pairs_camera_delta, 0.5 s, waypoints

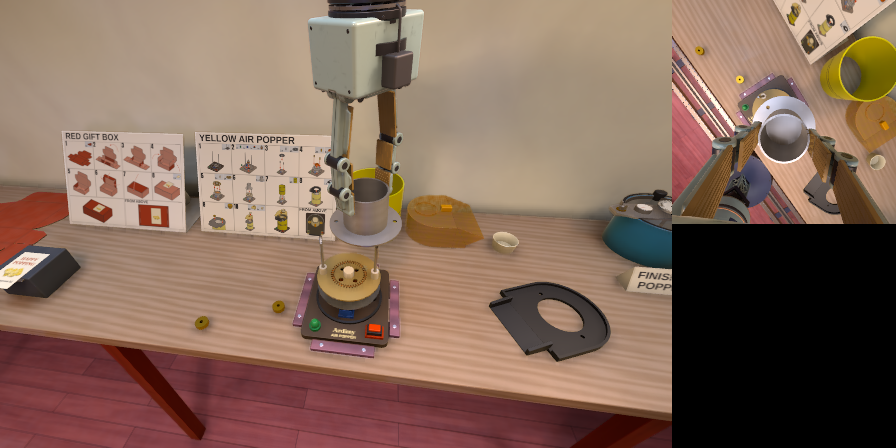R 49 -58 502, 5 78 63, 75 -45 49, 77. Base. Camera 545, -3 -78 -62

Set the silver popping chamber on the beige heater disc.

position x=-29 y=+18 z=+2 rotation rx=-0.6 ry=+2.3 rz=+3.5 grip=-9 | base forward=+0 left=+0 turn_left=+0.0
